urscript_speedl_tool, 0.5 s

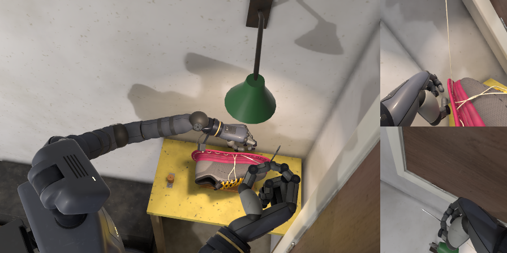R 140 568 309, 6 -23 97, 100 -1 -6, 0, tips 18 39 106, 19 51 108, 7 45 63, -10 43 56, -22 41 51. L 230 1265 731, 53 84 -15, -83 54 14, 5, tips 17 -33 106, 18 -61 108, 6 -43 75, -10 -40 66, -21 -39 60. Base. Camera 1487, 1 83 55, 100 -1 0

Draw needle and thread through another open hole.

speedl(in_tool([0.058, -0.003, -0.017, -0.01, 0.12, -0.02]), a=5) # right
rq_move(255) # right
set_thumb([0.000, 0.000, 0.000]) # right
set_index([0.000, 0.000, 0.000]) # right
set_middle([0.000, 0.000, 0.000]) # right
set_ring([0.000, 0.000, 0.000]) # right
set_little([0.000, 0.000, 0.000]) # right
speedl(in_tool([0.000, 0.000, 0.000, 0.00, 0.00, 0.00]), a=5) # left
rq_move(241) # left
set_thumb([0.000, 0.000, 0.000]) # left
set_index([0.000, 0.000, 0.000]) # left
set_middle([0.000, 0.000, 0.000]) # left
set_ring([0.000, 0.000, 0.000]) # left
set_little([0.000, 0.000, 0.000]) # left
set_base([0.000, 0.000, 0.000])
